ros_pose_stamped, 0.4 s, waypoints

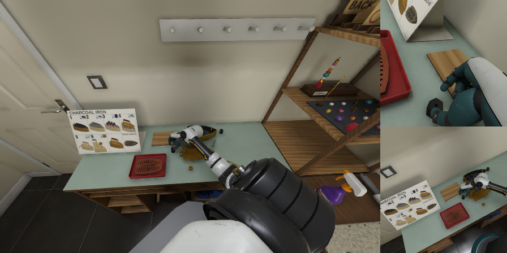R 503 -296 63, 6 35 -94, 99 12 11, 18, tips 15 24 124, 15 71 125, 6 43 74, -10 40 66, -21 39 59. Base. Camera 52 -58 761, 53 -46 -72, -66 -75 0
pose: {position: {x: 0.5032, y: -0.2957, z: 0.0625}, orientation: {x: -0.645, y: -0.743, z: -0.153, w: 0.094}}
gripper: {position: 0.0179}
thumb: {thumb_x: 0.0154, thumb_y: 0.0238, thumb_z: 0.1239}
index: {index_x: 0.0153, index_y: 0.0705, index_z: 0.1253}
middle: {middle_x: 0.0062, middle_y: 0.0430, middle_z: 0.0742}
ring: {ring_x: -0.0097, ring_y: 0.0399, ring_z: 0.0658}
little: {little_x: -0.0211, little_y: 0.0395, little_z: 0.0591}
base: {forward: 0.0000, left: 0.0000, turn_left: 0.000}

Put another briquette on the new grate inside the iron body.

pose: {position: {x: 0.5038, y: -0.2961, z: 0.0303}, orientation: {x: -0.648, y: -0.739, z: -0.154, w: 0.098}}
gripper: {position: 0.0217}
thumb: {thumb_x: 0.0154, thumb_y: 0.0208, thumb_z: 0.1239}
index: {index_x: 0.0153, index_y: 0.0725, index_z: 0.1253}
middle: {middle_x: 0.0061, middle_y: 0.0431, middle_z: 0.0745}
ring: {ring_x: -0.0097, ring_y: 0.0400, ring_z: 0.0657}
little: {little_x: -0.0209, little_y: 0.0396, little_z: 0.0590}
